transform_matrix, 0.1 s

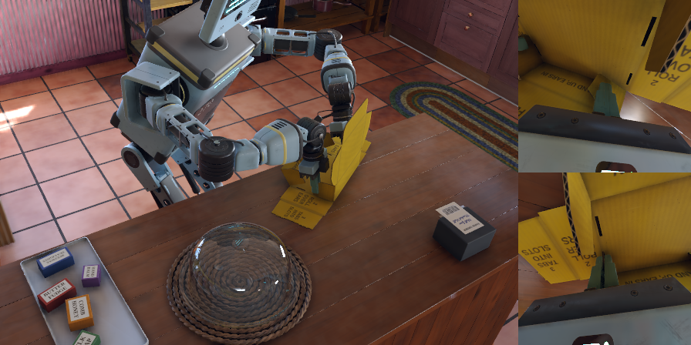R 564 -135 32, 20 2 -98, 1 100 2, 3. L 598 54 49, 39 -32 -86, 18 94 -28, 0. Base. Camera 937 -1363 1104, -33 71 -63, 89 45 5
right matrix: -0.980 0.010 0.197 0.564 0.013 1.000 0.016 -0.135 -0.197 0.019 -0.980 0.032; gripper: 0.003
left matrix: -0.905 0.179 0.386 0.598 0.048 0.945 -0.325 0.054 -0.422 -0.275 -0.864 0.049; gripper: 0.000
base: 0.000 0.000 0.000

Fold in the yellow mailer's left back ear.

right matrix: -0.982 0.005 0.189 0.566 0.009 1.000 0.019 -0.136 -0.188 0.020 -0.982 0.019; gripper: 0.005
left matrix: -0.904 0.166 0.394 0.613 0.045 0.953 -0.299 0.045 -0.425 -0.253 -0.869 0.048
